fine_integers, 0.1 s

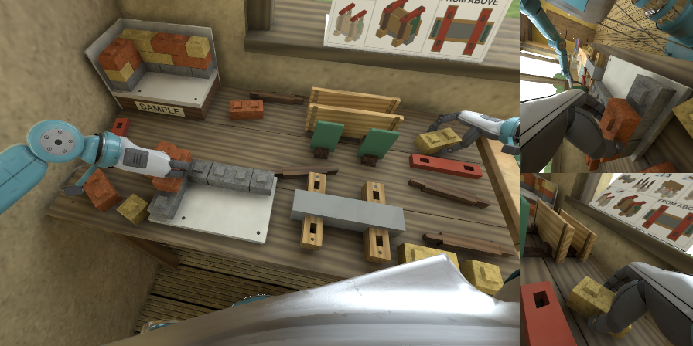R 446 -626 26, 20 28 -94, 97 5 23, 51, tips 16 13 125, 21 79 125, 4 78 126. L 482 117 81, 46 -21 -86, 42 91 0, 46, tips 15 -17 124, 21 -77 125, 4 -78 125. Base. Camera 129 -16 548, 52 -12 -84, -23 -97 0
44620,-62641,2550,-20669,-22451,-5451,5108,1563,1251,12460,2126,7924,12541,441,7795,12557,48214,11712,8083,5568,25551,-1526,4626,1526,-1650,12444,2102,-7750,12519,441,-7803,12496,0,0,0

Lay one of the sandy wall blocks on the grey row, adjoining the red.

44613,-62658,2541,-20672,-22451,-5450,3298,1771,5097,11399,2008,5444,11983,436,6477,12176,48211,11712,7932,5570,25564,-1529,3183,1623,-2601,12294,2101,-7050,12419,440,-7403,12445,-3,-1,0
